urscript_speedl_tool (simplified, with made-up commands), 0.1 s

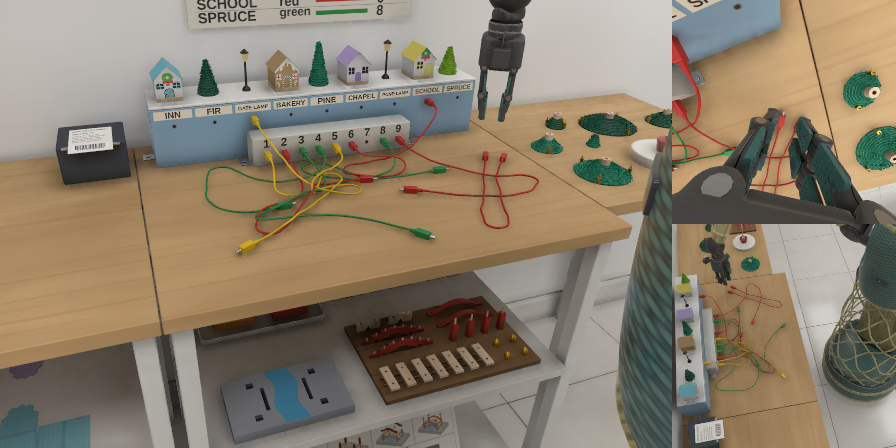R 330 395 1149, 1 100 -1, 96 -1 -27, 26. Camera 1299, 1 51 86, 100 -2 0

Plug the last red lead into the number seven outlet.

speedl(in_tool([-0.056, 0.004, 0.090, 0.00, 0.00, 0.00]), a=5)
rq_move(196)
